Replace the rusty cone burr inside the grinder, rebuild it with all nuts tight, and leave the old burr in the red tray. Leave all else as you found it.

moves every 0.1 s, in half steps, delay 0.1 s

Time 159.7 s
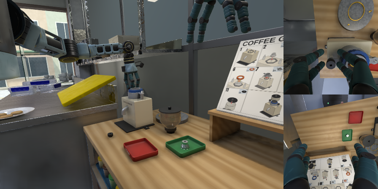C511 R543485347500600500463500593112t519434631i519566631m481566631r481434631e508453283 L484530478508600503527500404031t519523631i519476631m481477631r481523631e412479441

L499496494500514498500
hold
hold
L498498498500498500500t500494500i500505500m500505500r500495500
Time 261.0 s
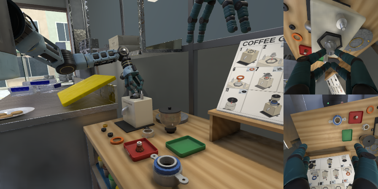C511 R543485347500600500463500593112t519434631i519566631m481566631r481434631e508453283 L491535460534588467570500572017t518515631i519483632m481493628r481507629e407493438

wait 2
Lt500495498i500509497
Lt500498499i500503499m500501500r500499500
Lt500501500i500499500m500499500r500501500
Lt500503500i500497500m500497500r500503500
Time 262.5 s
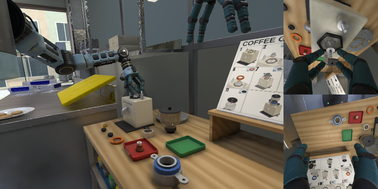C511 R543485347500600500463500593112t519434631i519566631m481566631r481434631e508453283 L491530460534588467570499572030t518523631i519477631m481478631r481522631e407491439

L500430465505502505500
L503448433510506509500
L505482396512506510500
L505514369511506508500
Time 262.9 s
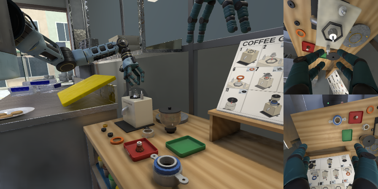C511 R543485347500600500463500593112t519434631i519566631m481566631r481434631e508453283 L492520454531590470571499571030t518523631i519477631m481477631r481523631e406488440

L504540355507506507500e492532487
L504552351505506507500
L504558353505506507500
L506564355505504505500
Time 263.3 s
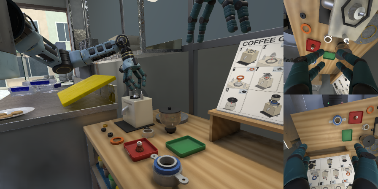C511 R543485347500600500463500593112t519434631i519566631m481566631r481434631e508453283 L493528427525594476573498568030t518523631i519477631m481477631r481523631e405494437

L507568357505504505500
L505572359505506507500
L504578364508506509500
L503584372510506509500
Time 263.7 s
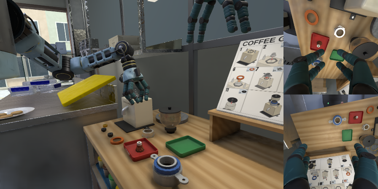C511 R543485347500600500463500593112t519434631i519566631m481566631r481434631e508453283 L495541403520596479575499566030t518523631i519477631m481477631r481523631e410502432

L504592388510506509500
L503596406512508510500
L502584437510506509500
L500564464507506507500
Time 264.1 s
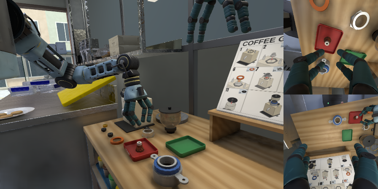C511 R543485347500600500463500593112t519434631i519566631m481566631r481434631e508453283 L496556387513598484578500563030t518523631i519477631m481477631r481523631e418510424

L498536486505502503500
L497516494
hold
hold
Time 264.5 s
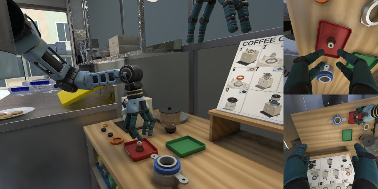C511 R543485347500600500463500593112t519434631i519566631m481566631r481434631e508453283 L496563384511598486578500562030t518523631i519477631m481477631r481523631e419511422

hold
L500498500
L500502500
L500514500
L498530500
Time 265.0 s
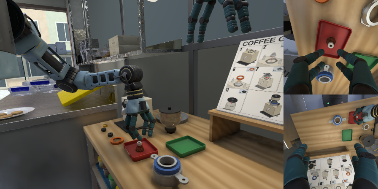C511 R544485347500600500463500593112t519434631i519566631m481566631r481434631e508453283 L496563384511598486578500562030t518523631i519477631m481477631r481523631e419512422

L498540500
L498540500500502500500
L498526500
hold
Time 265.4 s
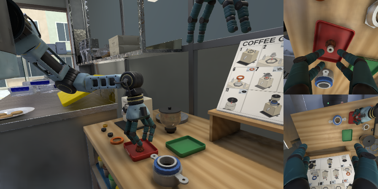C511 R543485347500600500463500593112t519434631i519566631m481566631r481434631e508453283 L496570385511598486579500562030t518523631i519477631m481477631r481523631e419513421

L498502498
hold
hold
Lt500488500i500512500m500511500r500489500
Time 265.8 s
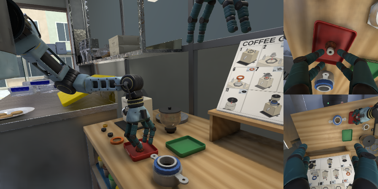C511 R543485347500600500463500593112t519434631i519566631m481566631r481434631e508453283 L496571385511598486579500562029t518523631i519477631m481477631r481523631e418513421

hold
Lt500489500i500511500m500511500r500489500
Lt500499500i500501500m500504500r500495500
Lt500497499i500504499r500499500
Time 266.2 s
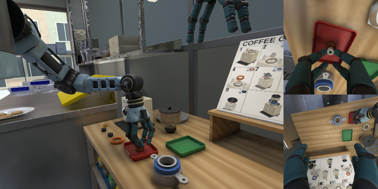C511 R543485347500600500463500593112t519434631i519566631m481566631r481434631e508453283 L496571385511598486579500562014t518514632i519484632m481488631r481512631e418513421

Lt500494497i500509496m500504498r500496498
Lt500491496i500513494m500508496r500492496
Li500513495
L498486500m500505498
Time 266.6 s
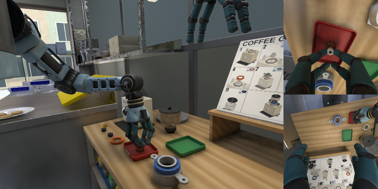C511 R544485347500600500463500593112t519434631i519566631m481566631r481434631e508453283 L496571385511598486579500562012t518513631i519485631m481493628r481507628e418513421

L499464504r500497499
L497432521
L498402547500502500500
L495384578
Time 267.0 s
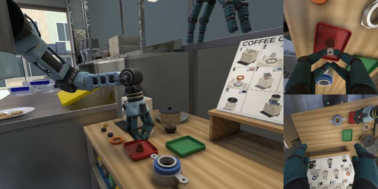C511 R544485347500600500463500593112t519434631i519566631m481566631r481434631e508453283 L495561388511598486579500561012t518513631i519485631m481493628r481506628e418510424

L493378603
L491382617500504502500e485448545
L493386627
L492396633500504502500
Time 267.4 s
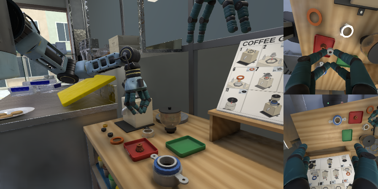C511 R543485347500600500463500593112t519434631i519566631m481566631r481434631e508453283 L494538410511598486580500560012t518513631i519485631m481493628r481506629e415501432

L493404641
L492418647500504500500
L491432654
L489452656
